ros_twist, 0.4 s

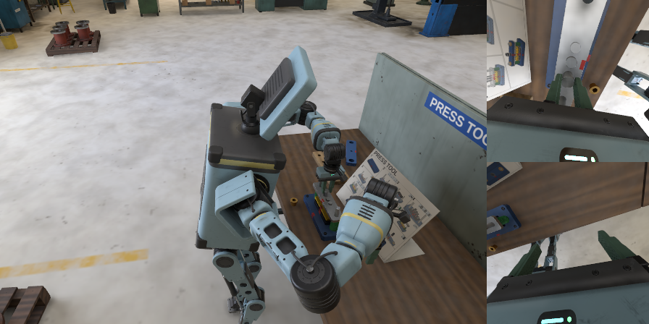R 345 -350 314, 0 1 -100, 0 -100 -1, 110. L 380 80 148, 0 0 -100, -100 -10 0, 23. Base. Camera -54 -941 1087, 5 80 -60, 100 -6 0

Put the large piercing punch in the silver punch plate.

right_twist: {linear: {x: 0.000, y: 0.000, z: 0.000}, angular: {x: 0.00, y: 0.00, z: 0.00}}
right_gripper: {position: 0.110}
left_twist: {linear: {x: 0.001, y: 0.000, z: -0.025}, angular: {x: 0.00, y: 0.00, z: 0.00}}
left_gripper: {position: 0.001}
cmd_vel: {linear: {x: 0.000, y: 0.000}, angular: {z: 0.000}}
